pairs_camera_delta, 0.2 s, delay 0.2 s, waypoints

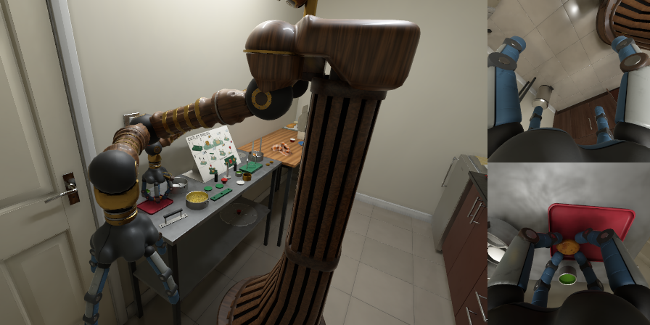R -457 185 1287, -6 92 39, -95 6 -30, 42, tips 0 -31 179, 31 0 179, 0 31 179, -30 0 179. L -259 275 562, -6 92 40, 32 -36 88, 195, tips 0 110 179, 110 0 179, 0 -110 179, -110 0 179. Base. Camera 731, 6 -92 -40

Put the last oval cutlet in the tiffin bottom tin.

R: position x=+0 y=+0 z=+1 grip=-9 thumb thumb_x=+0 thumb_y=+3 thumb_z=+0 index index_x=-6 index_y=+0 index_z=-2 middle middle_x=+0 middle_y=-6 middle_z=-2 ring ring_x=+6 ring_y=+0 ring_z=-2 | L: position x=+0 y=-1 z=+0 rotation rx=-0.1 ry=+0.0 rz=+0.1 | base forward=+0 left=+0 turn_left=+0.0
